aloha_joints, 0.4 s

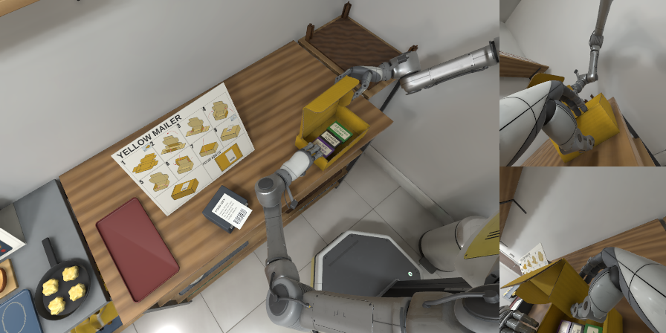R joints 52 59 -95 82 38 31 110, 656 -196 152, -16 93 -33, 99 15 -7, 47, tips 13 16 134, 24 80 135, 6 79 134, -11 81 131. L joints 22 33 -49 71 -38 50 65, 540 44 63, 9 -71 -70, -9 70 -71, 48, tips 13 -19 134, 25 -83 136, 7 -83 135, -11 -83 131. Torso joints 836. Base. Camera 311 451 916, 37 -22 -90, -59 -80 -5
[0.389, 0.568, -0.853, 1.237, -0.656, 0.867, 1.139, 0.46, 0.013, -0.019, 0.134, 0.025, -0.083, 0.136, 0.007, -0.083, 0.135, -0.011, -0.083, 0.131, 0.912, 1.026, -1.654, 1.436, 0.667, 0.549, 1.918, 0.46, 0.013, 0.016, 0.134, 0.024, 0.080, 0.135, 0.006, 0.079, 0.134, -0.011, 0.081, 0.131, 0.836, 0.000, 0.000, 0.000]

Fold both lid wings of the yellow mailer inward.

[0.393, 0.569, -0.864, 1.228, -0.666, 0.856, 1.148, 0.32, 0.013, -0.019, 0.134, 0.024, -0.082, 0.135, 0.006, -0.065, 0.131, -0.011, -0.083, 0.131, 0.926, 1.058, -1.716, 1.350, 0.635, 0.674, 1.976, 0.46, 0.013, 0.018, 0.134, 0.024, 0.082, 0.135, 0.006, 0.082, 0.135, -0.011, 0.083, 0.132, 0.836, 0.000, 0.000, 0.000]
